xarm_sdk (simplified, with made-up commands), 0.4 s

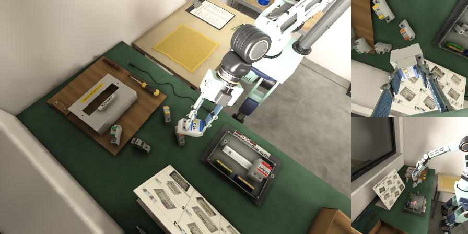R 600 -13 239, 48 -1 -88, -53 80 -29, 43. Base. Camera 830 46 755, -36 -23 -91, -63 77 6
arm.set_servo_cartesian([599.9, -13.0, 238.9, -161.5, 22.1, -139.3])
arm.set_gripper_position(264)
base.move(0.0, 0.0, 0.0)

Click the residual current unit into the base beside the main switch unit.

arm.set_servo_cartesian([558.3, 97.0, 233.8, -163.7, 17.6, -115.3])
arm.set_gripper_position(207)
base.move(0.0, -0.1, 0.0)
